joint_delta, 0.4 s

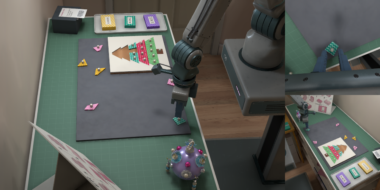R joints -40 27 -5 123 4 30 51, 396 239 56, 0 -1 -100, -32 -95 0, 25. Torso joints 546. Camera 600 1119 924, -7 -74 -67, -100 7 3

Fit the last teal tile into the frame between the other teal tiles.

R498503501500503497504500
